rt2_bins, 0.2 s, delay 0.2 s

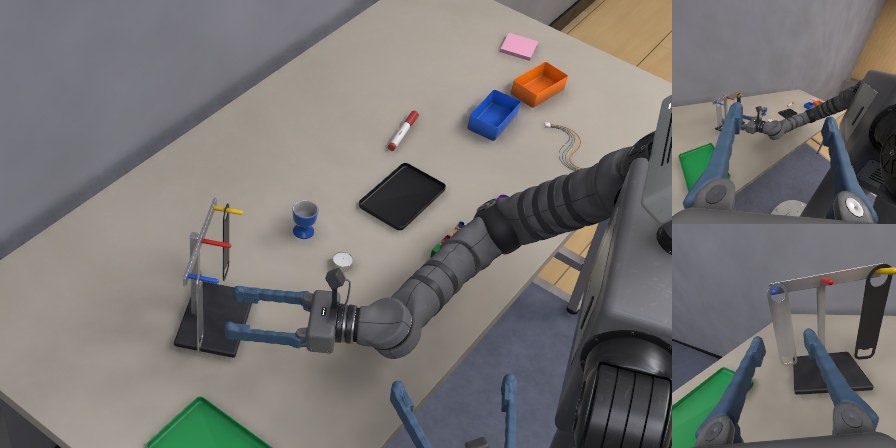R 621 49 928, 98 21 -7, 21 -98 0, 62. L 245 278 1208, 43 -90 -7, -90 -43 3, 124. Camera 220 1059 2233, 17 -69 -71, -94 -32 8

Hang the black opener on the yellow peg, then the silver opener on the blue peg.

0 119 126 133 125 135 128 128 128 128 128 128 128 128 0
